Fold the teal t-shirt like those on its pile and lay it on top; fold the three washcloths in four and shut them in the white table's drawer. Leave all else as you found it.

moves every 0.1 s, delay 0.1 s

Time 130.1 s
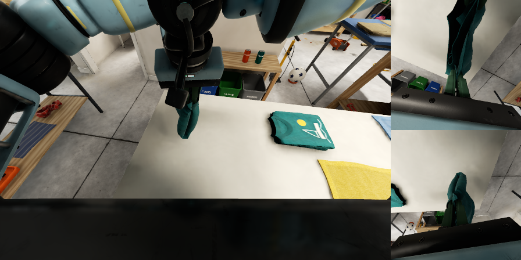C555 R497555311498596529400500492006e573490285 L495556344500600505400500492004e432521298 E500555

B505477481
B506473479
B506470476
B507468474
B507466472
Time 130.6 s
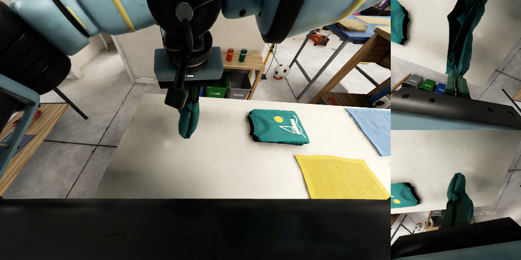C555 R497555311498596529400500492006e571490285 L495556344500600505400500492004e430520297 E500555

B507464472
B507463471
B507463470
B507464470
B507465472
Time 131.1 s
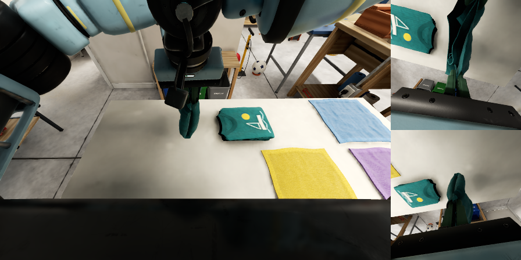C555 R497555311498596529400500492006e571490285 L495556344500600505400500492004e430520297 E500555

B507466473
B507468474
B506471477
B505474479
B505478482
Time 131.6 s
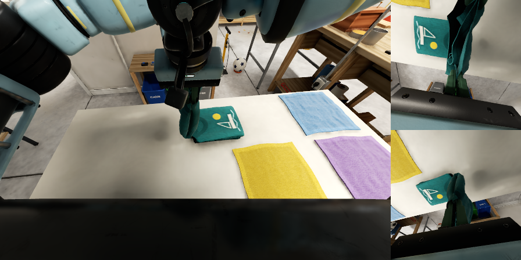C555 R497555311498596529400500492006e571490285 L495556344500600505400500492004e431520297 E500555

B504482485
B503486489
B502490493
B501495496
hold
